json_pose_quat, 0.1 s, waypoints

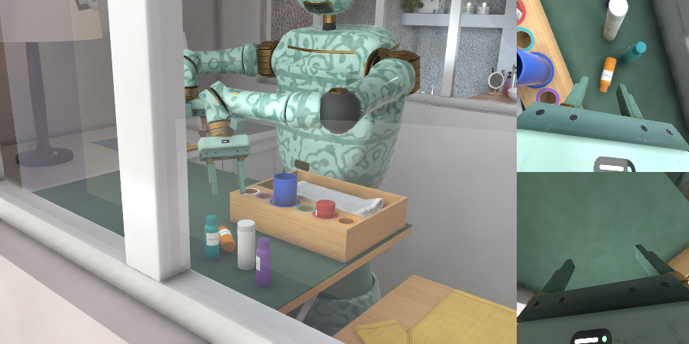R 404 -209 150, 0 0 -100, -82 57 0, 110. L 517 138 119, 17 41 -90, 92 -40 -1, 53. Base. Camera 1199 1058 517, -61 -73 -30, -77 64 1
{"right": {"position": [0.404, -0.209, 0.150], "rotation": [0.001, 0.466, -0.885, -0.001], "gripper": 0.110}, "left": {"position": [0.517, 0.138, 0.119], "rotation": [0.128, -0.815, -0.534, -0.186], "gripper": 0.053}, "base": [0.000, 0.000, 0.000]}

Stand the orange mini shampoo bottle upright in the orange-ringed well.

{"right": {"position": [0.403, -0.208, 0.149]}, "left": {"position": [0.528, 0.135, 0.079], "rotation": [0.132, -0.822, -0.513, -0.208]}}
